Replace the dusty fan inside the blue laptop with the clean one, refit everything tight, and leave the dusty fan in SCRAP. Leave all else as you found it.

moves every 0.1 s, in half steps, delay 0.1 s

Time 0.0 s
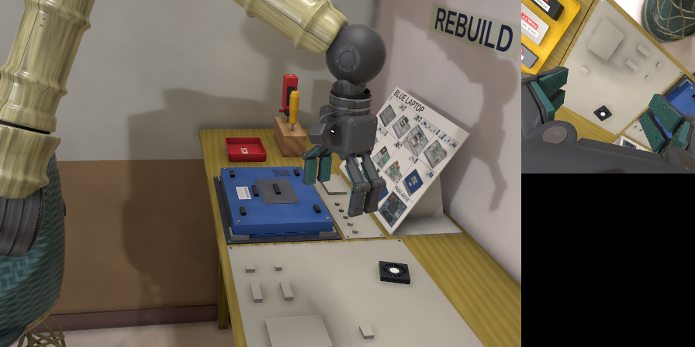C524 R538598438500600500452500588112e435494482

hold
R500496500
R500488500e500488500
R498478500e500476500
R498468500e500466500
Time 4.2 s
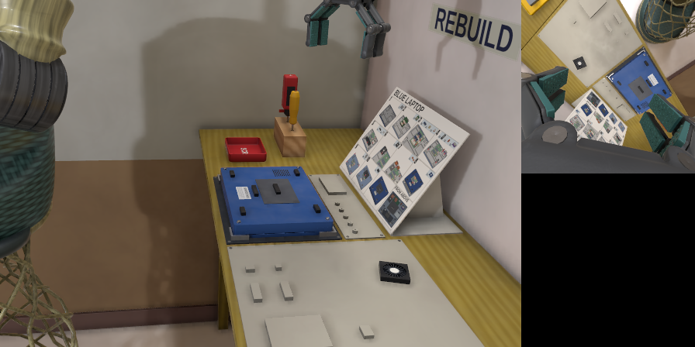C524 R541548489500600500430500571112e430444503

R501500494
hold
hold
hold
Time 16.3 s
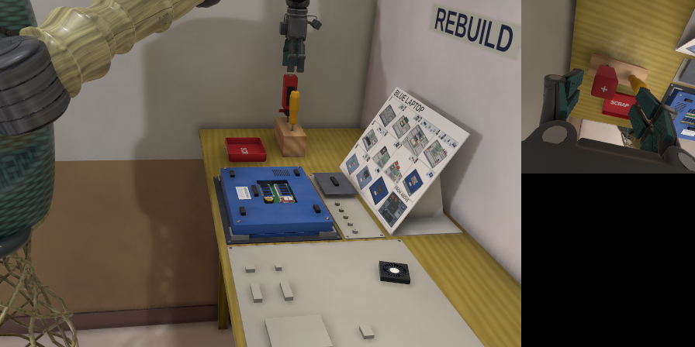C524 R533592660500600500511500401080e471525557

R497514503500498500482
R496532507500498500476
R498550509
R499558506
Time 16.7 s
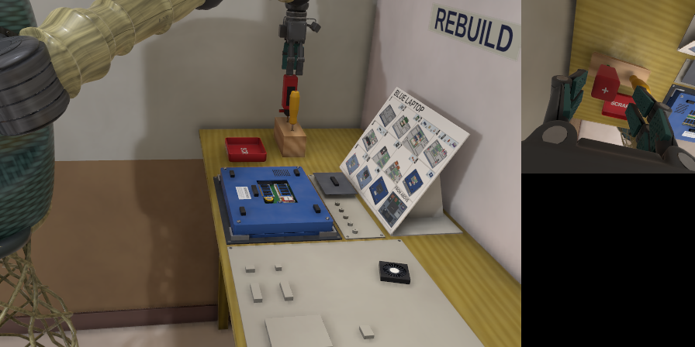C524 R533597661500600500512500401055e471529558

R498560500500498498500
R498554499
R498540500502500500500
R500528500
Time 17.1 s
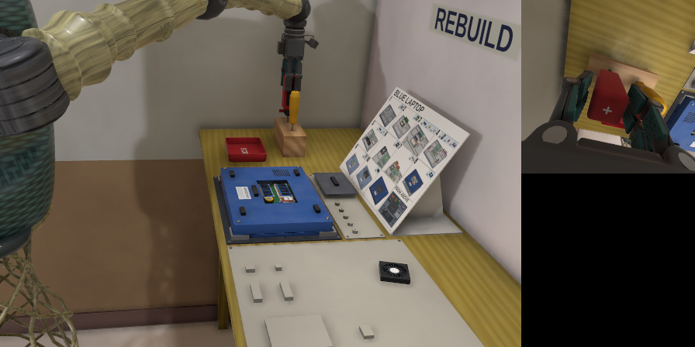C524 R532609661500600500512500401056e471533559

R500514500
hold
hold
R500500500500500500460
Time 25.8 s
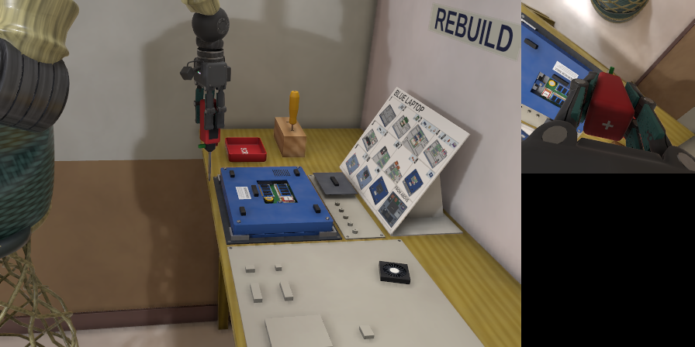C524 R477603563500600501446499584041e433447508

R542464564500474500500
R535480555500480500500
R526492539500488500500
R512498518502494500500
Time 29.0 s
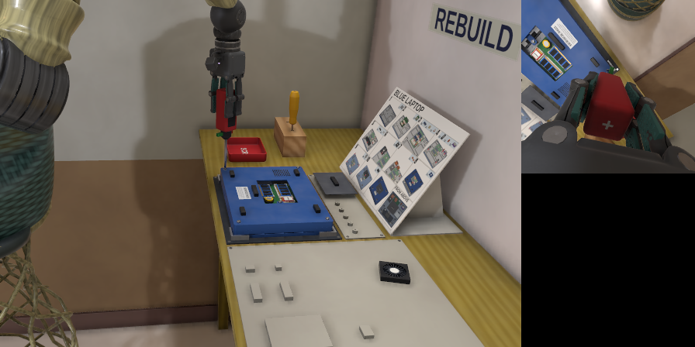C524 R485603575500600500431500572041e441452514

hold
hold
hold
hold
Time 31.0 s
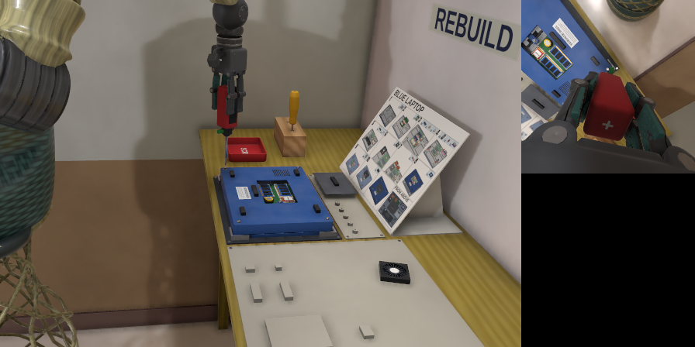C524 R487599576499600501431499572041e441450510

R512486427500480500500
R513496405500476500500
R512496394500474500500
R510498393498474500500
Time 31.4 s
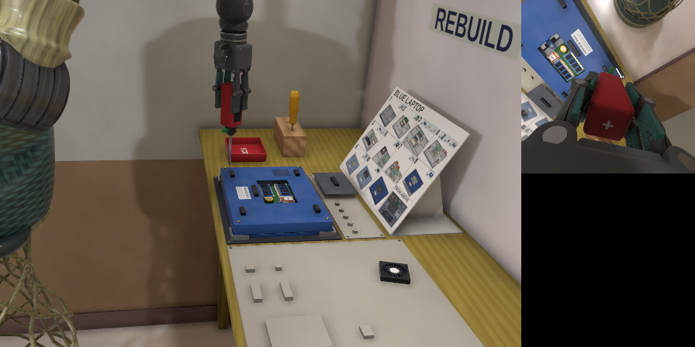C524 R490597559499600501421499561041e446444495

R510498393498476499500
R510498393498476499500
R512498392498474500500
R514498392498474500500
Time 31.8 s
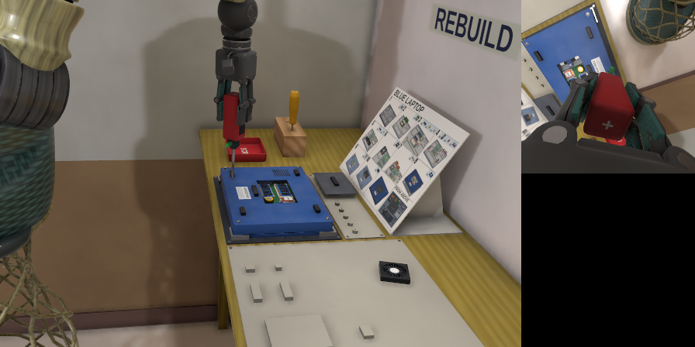C524 R492597535500600501411499545041e451440477

R512498394500476500500
R509498397498476500500
R509498406498476499500
R508498428498482499500
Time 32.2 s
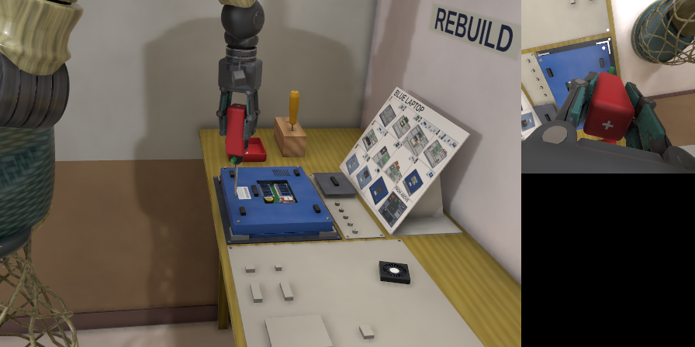C524 R495597512499600501404499527041e455438458

R505498452498490499500
R503498477
R501496496498498500500
hold
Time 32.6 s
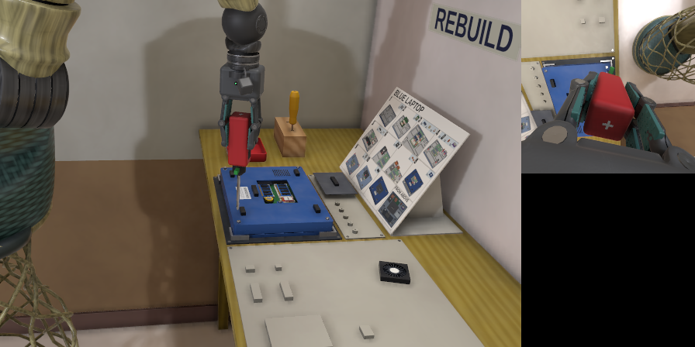C524 R496597503500600500402500520041e454438453

R500498500500500500500
R500502498
R501512498
R505524495
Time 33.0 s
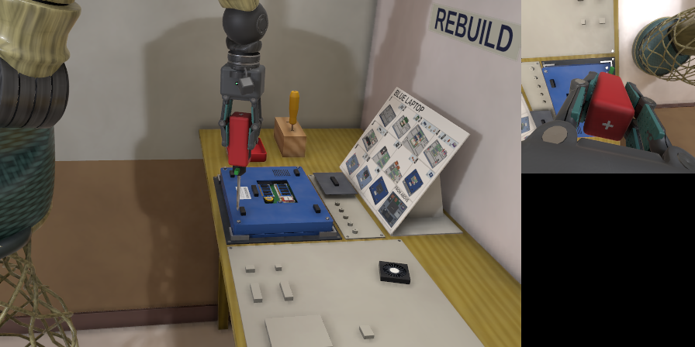C524 R496597503499600500402499520041e456438454

R505532497
R501530498
R498522499
R498516500
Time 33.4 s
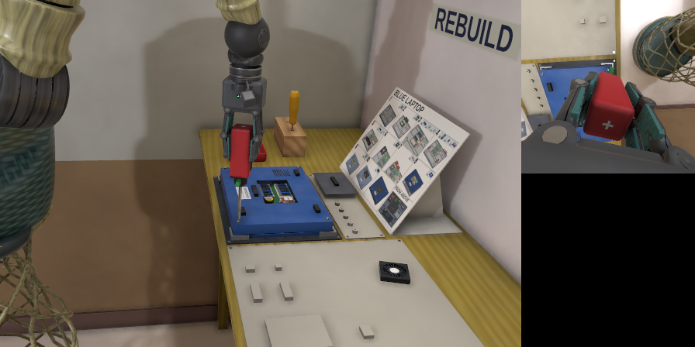C524 R497603502499600500402499520041e460440458

R498514500
hold
hold
R500512498
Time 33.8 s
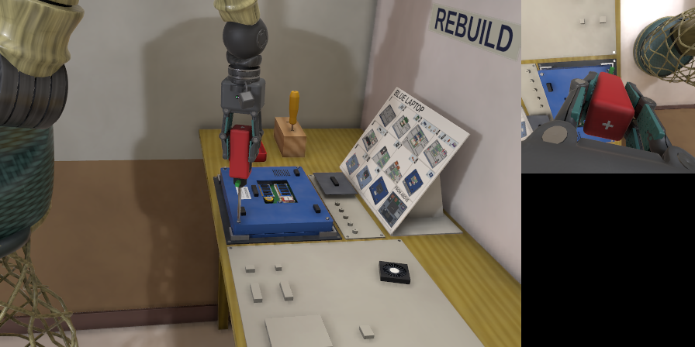C524 R497604502500600500402500520041e460440458

hold
hold
hold
hold
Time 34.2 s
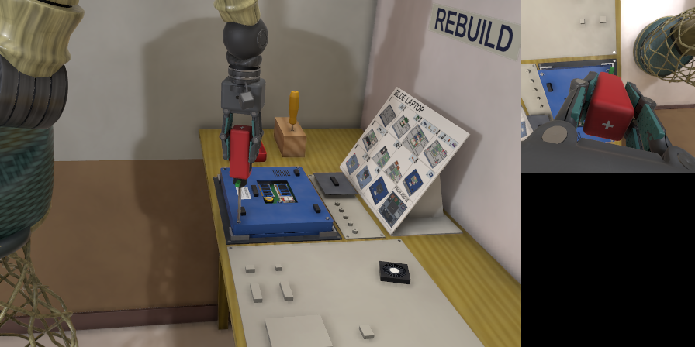C524 R497604502500600500402500520041e460440458

hold
hold
hold
hold
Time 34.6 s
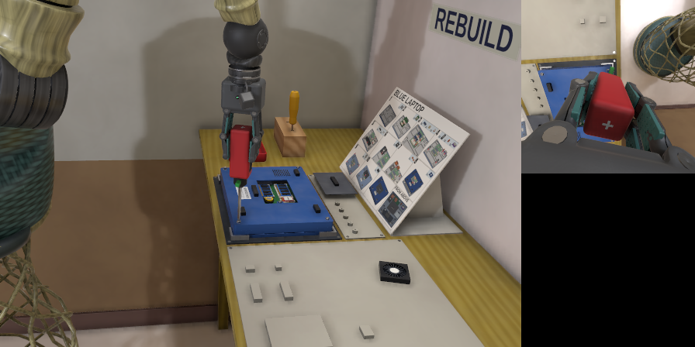C524 R497603502500600500402500520041e460440458

hold
hold
hold
hold
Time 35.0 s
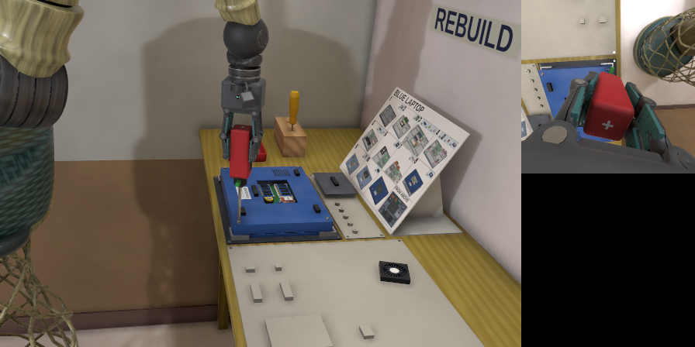C524 R497603502500600500402500520041e460440458

hold
hold
R500512500
hold
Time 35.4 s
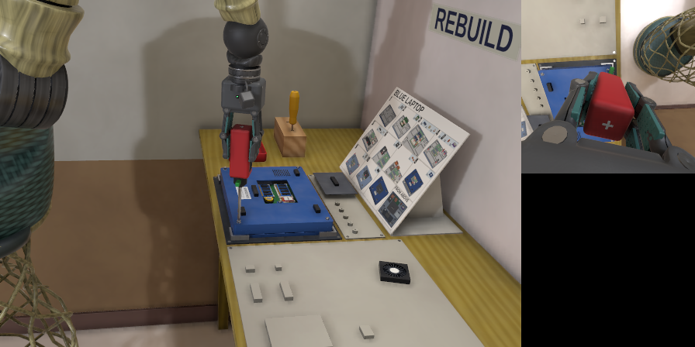C524 R497603502500600500402500520041e460440458

R500514500
hold
hold
R500514500
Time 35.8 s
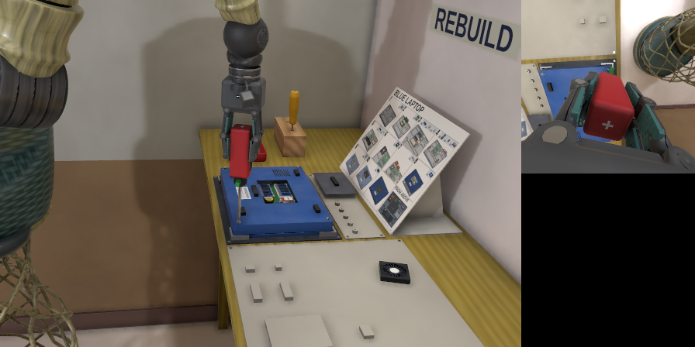C524 R497603502500600500402500520041e459440458

hold
hold
hold
hold
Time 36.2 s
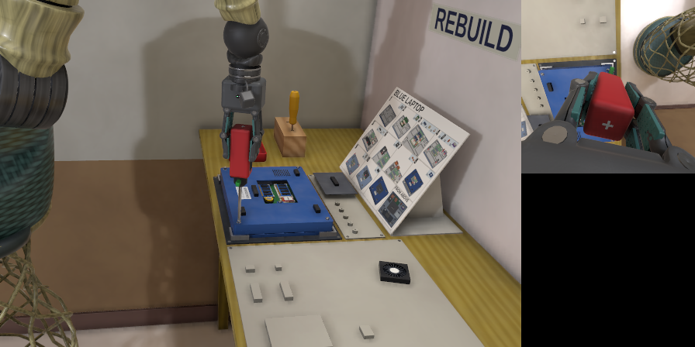C524 R497603502500600500402500520041e459440458

hold
hold
hold
hold
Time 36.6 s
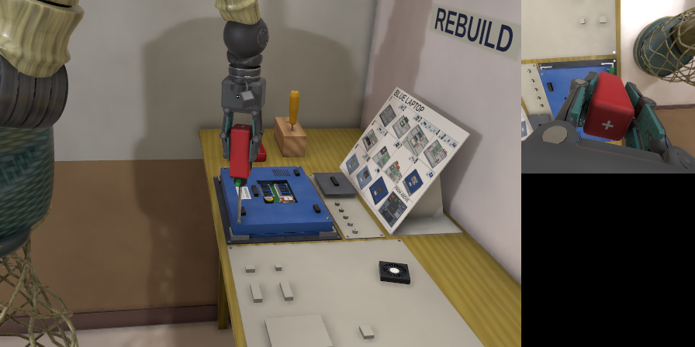C524 R497603502500600500402500520041e459440458

R500512500
R500504500
R500496500
R499492502
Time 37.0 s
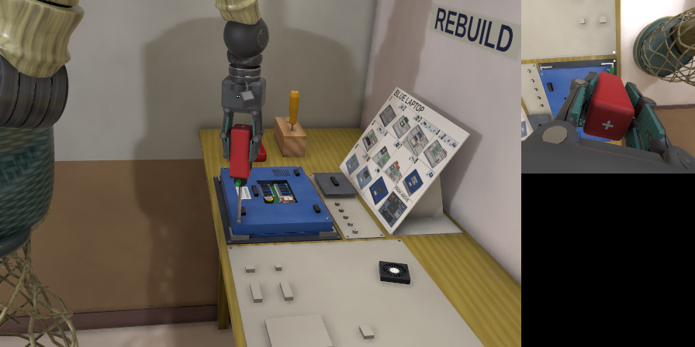C524 R497603502500600500402500520041e459440457

R499484506
R503474512
R509468514500498500500
R530474514500490500500
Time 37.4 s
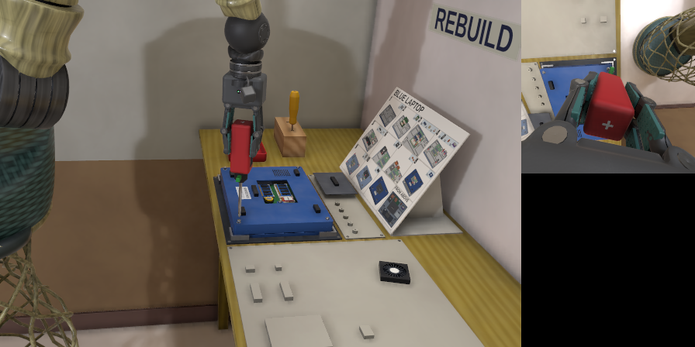C524 R497599504500600500402500519041e457439455

R552484511500482500500
R572492510500474500500
R585498511502470500500
R587498511502468500500
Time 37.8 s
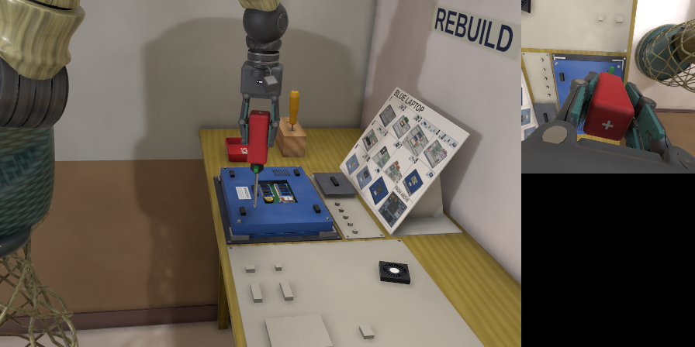C524 R510596507499600500400499503041e468443448

R589498510500468498500
R589498510500468498500
R587498511500468500500
R582498510502470500500
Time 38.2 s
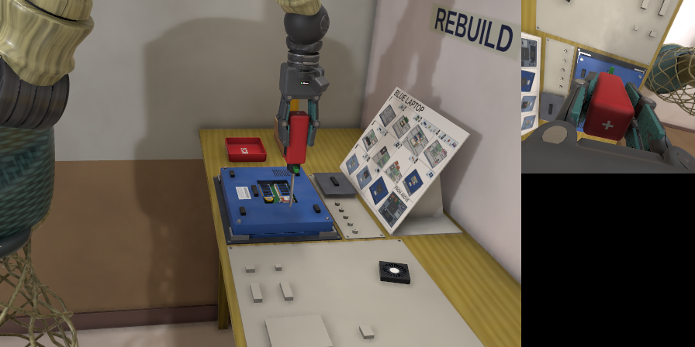C524 R530596509499600500402499479041e482452442

R574498508501474498500
R555496508500480498500
R534496506500486498500
R515496505
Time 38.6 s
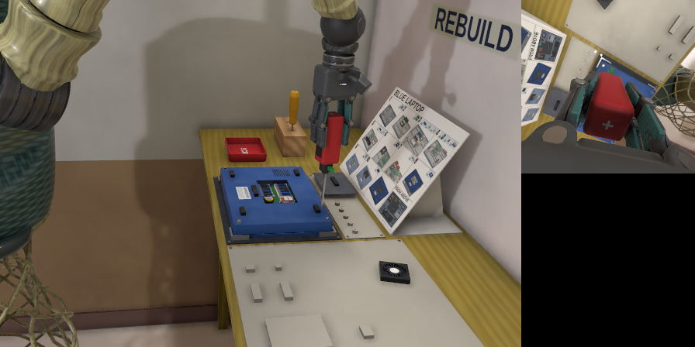C524 R545597510499600500408499461041e490458440

hold
hold
hold
R498500500
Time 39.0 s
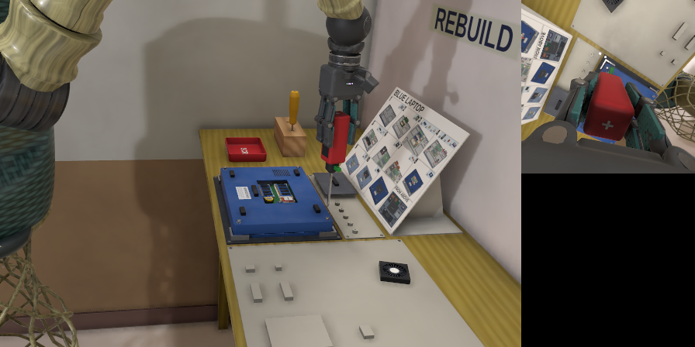C524 R546596510500600500408500460041e491458440

R500512498
R501526498
R501532498
R500530500
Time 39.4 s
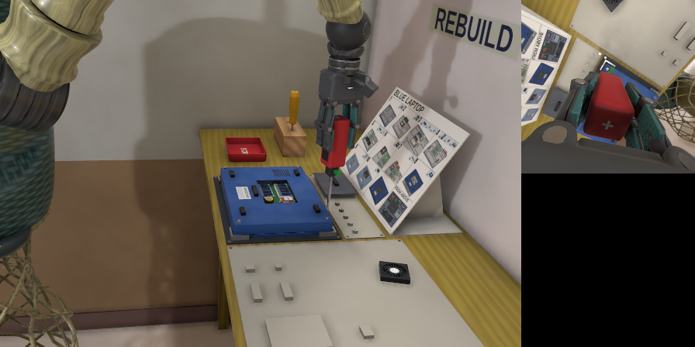C524 R547601510500600500408500460041e493460442

R498522500
R498514500
R498514499
hold
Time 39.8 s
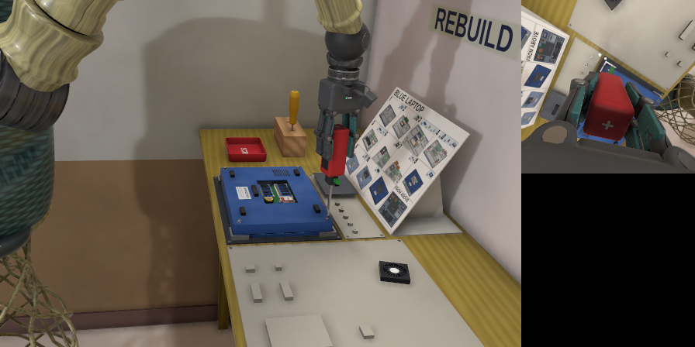C524 R547604510501600500408501460041e494461443

hold
hold
R498514500
hold
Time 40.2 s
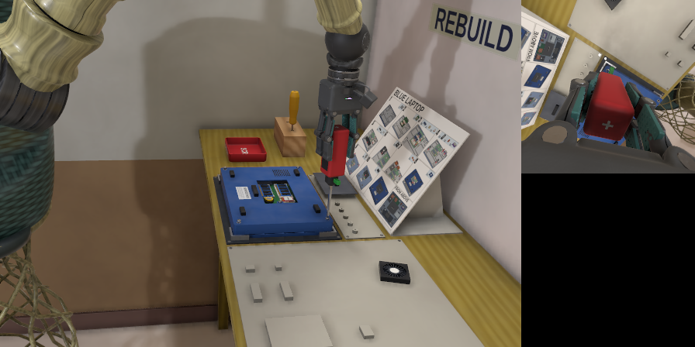C524 R547604510500600500408500460041e494461443

hold
hold
hold
hold
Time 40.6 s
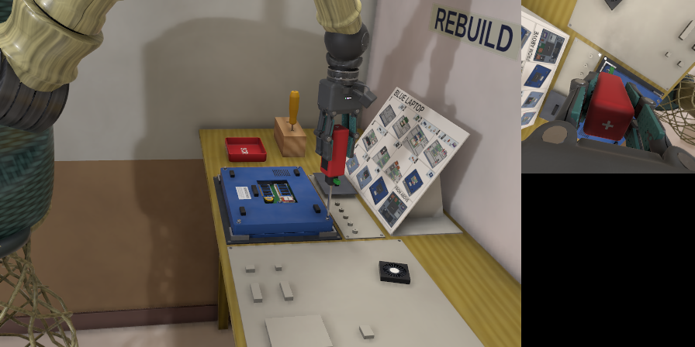C524 R547604510500600500408500460041e494461443

hold
hold
hold
hold
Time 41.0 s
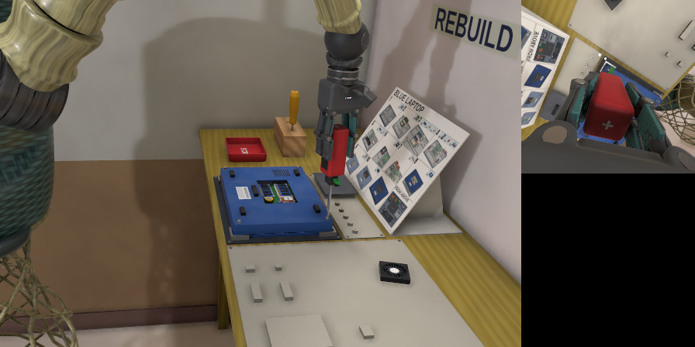C524 R547604510500600500408500460041e494461443

hold
R500518500
hold
R500518498
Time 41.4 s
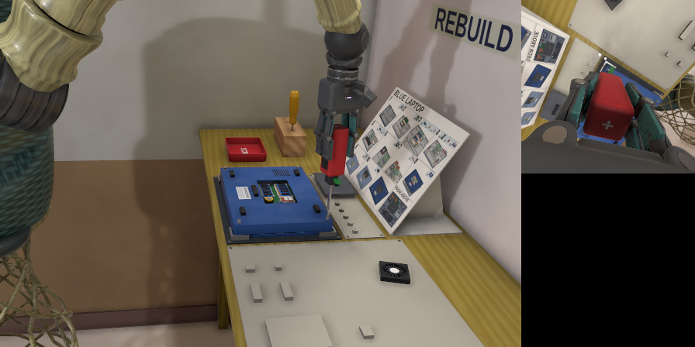C524 R547604510500600500408500460041e494461443

R500516498
hold
hold
hold
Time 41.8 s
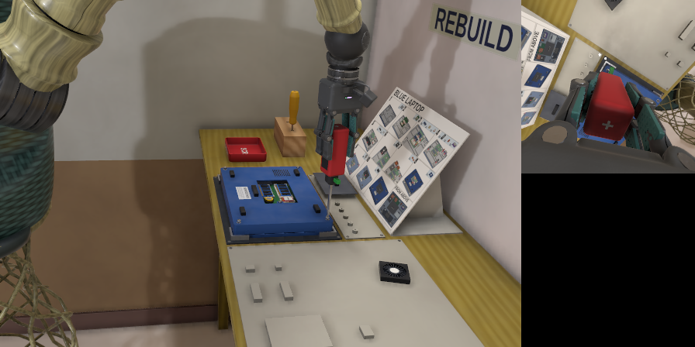C524 R547603510500600500408500460041e494461443

hold
hold
hold
hold
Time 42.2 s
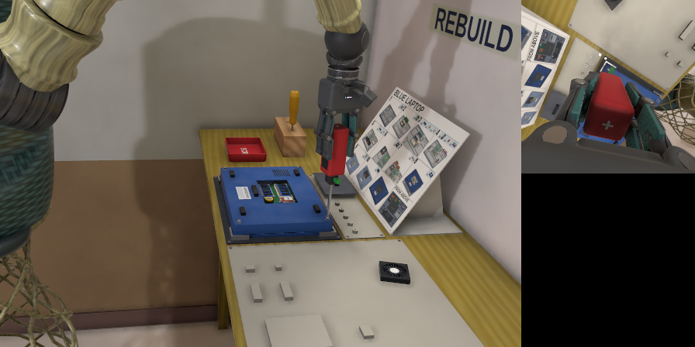C524 R547603510500600500408500460041e494461443

hold
hold
hold
hold
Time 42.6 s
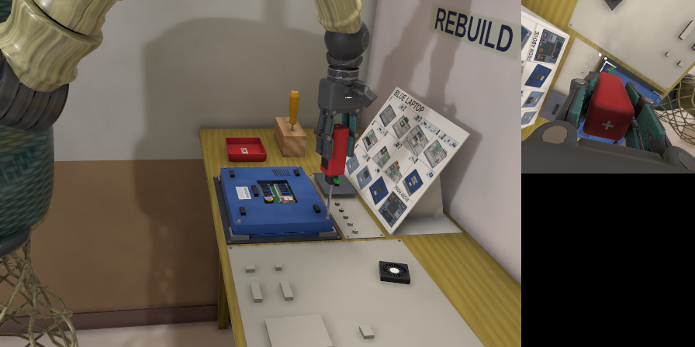C524 R547603510500600500408500460041e494461443

hold
hold
R500508498
R500500500
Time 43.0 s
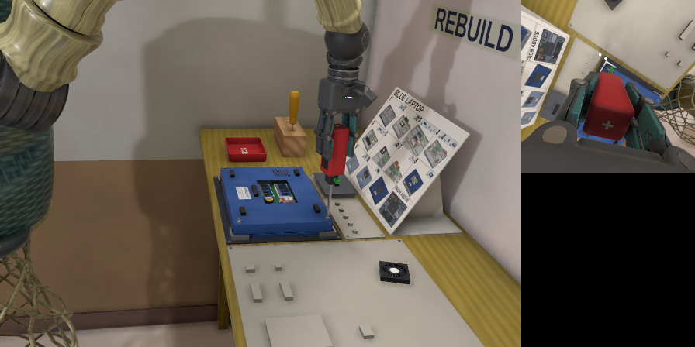C524 R547603510500600500408500460041e494461443

R499494502
R496488507
R491474512
R488466517502498500500
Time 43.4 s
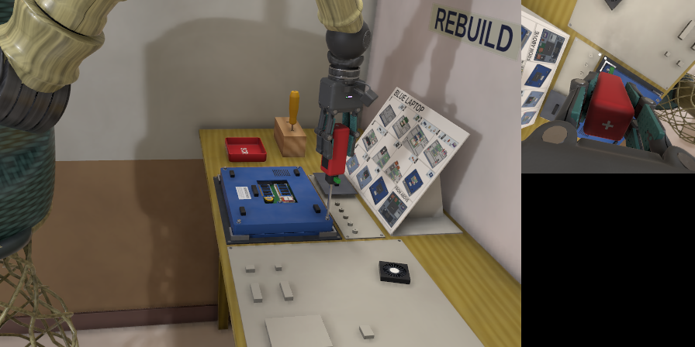C524 R547602511500600499408500460041e492460443

R480472519502490501500
R469484526500480502500
R460494532500474500500
R455498535500470500500
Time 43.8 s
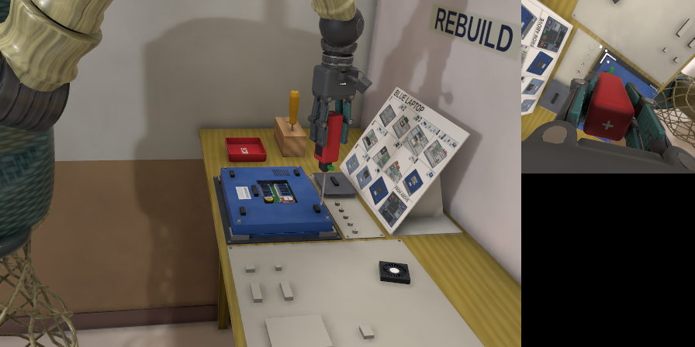C524 R541597516499600500413499451041e491458443

R451500536500468500500
R451502536500468500500
R455502535500468500500
R453500536500468500500
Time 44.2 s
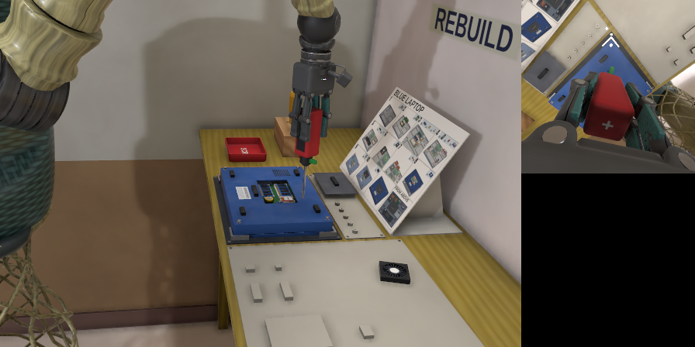C524 R530598525500600500430500429041e490458446

R454500533500470500500
R460500530500472502500
R471500523500480502500
R481500515500488500500
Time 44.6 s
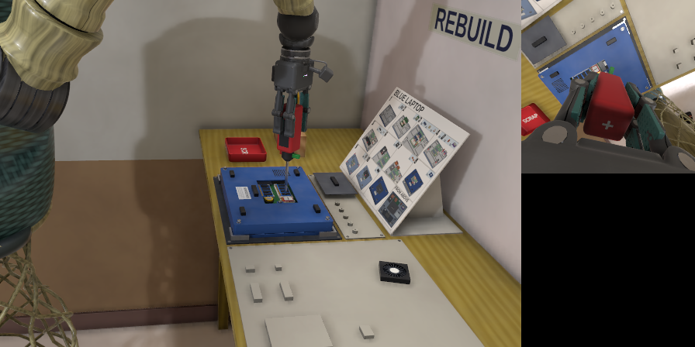C524 R522598531499600500445499417041e491458449

R489498507500494500500
hold
hold
hold
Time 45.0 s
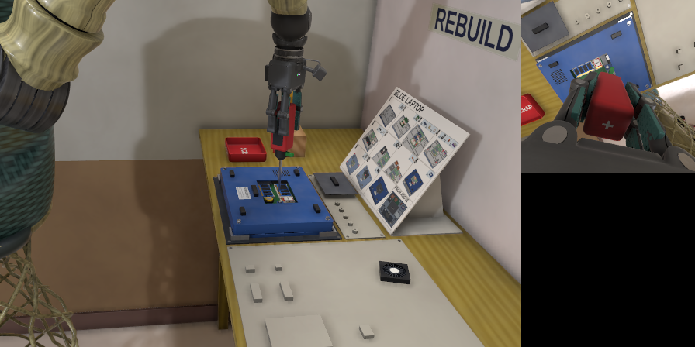C524 R520599532499600500448499415041e491458449

hold
hold
R500504502
R506518501
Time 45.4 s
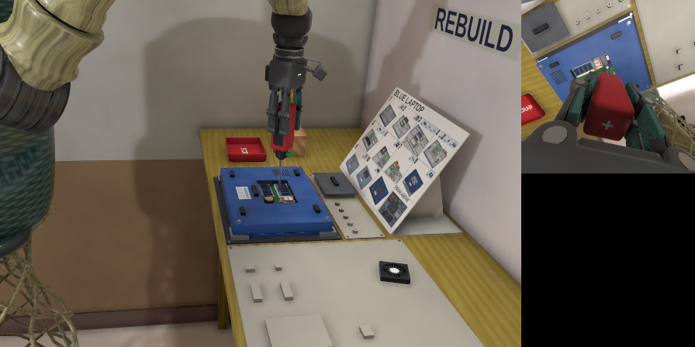C524 R520599532499600500448499415041e491459450

R509528502
R504532501
R500524500
R498514500
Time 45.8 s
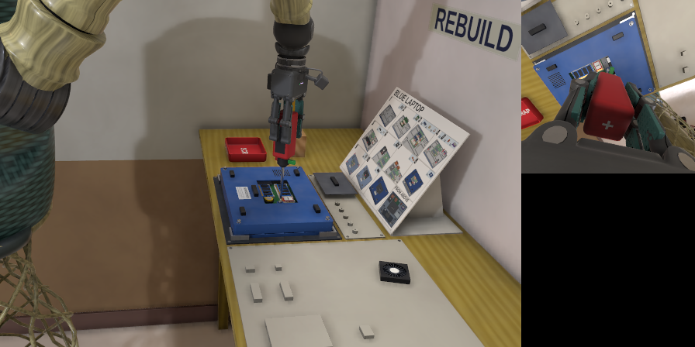C524 R521605532499600499448499415041e494461453

R498512500
R500514500
hold
hold
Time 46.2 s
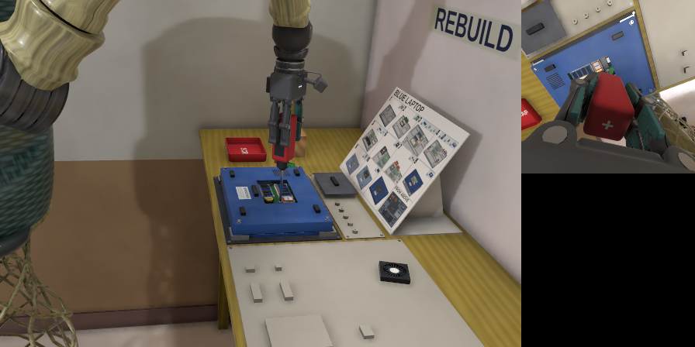C524 R521606532500600499448499415041e494461454

hold
hold
hold
hold
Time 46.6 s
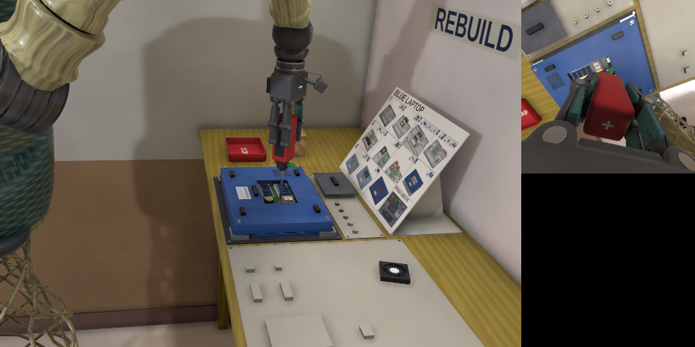C524 R521606532500600499448499415041e494461454

hold
R500514500
hold
R500516500
